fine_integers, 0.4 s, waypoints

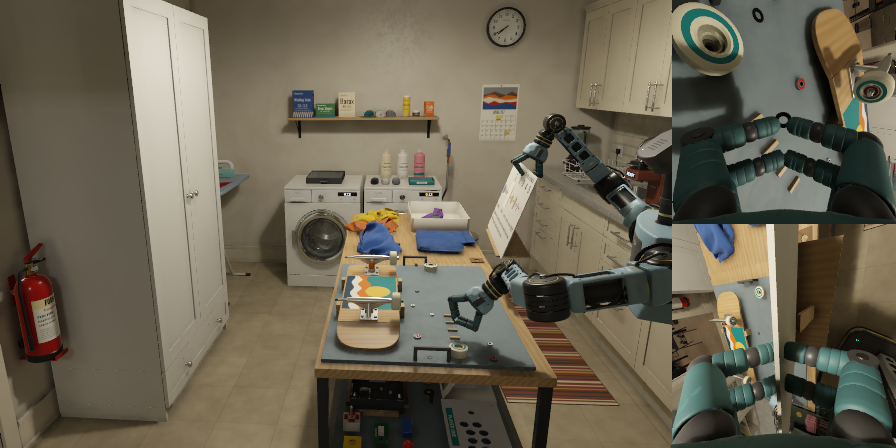R 483 -418 410, 42 13 -90, -86 -27 -44, 0, tips 19 -7 107, 19 5 107, -19 6 107, -19 -7 108. L 565 148 65, 67 22 -71, 74 -13 66, 5, tips 19 10 109, 19 -11 109, -19 -6 107, -19 7 107. Base. Camera 237 1502 738, 45 -85 -26, -88 -47 -1
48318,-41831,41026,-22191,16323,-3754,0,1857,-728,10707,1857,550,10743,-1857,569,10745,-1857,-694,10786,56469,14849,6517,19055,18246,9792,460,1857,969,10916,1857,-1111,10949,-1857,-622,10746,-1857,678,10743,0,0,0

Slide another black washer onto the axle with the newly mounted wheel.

48312,-41826,41118,-22177,16314,-3766,0,1857,269,9715,1857,-748,9712,-1857,-827,9646,-1857,907,9030,65395,14769,8710,15049,15653,14657,0,1857,716,10741,1857,-629,10637,-1857,-493,10653,-1857,592,10648,4,-13,-1
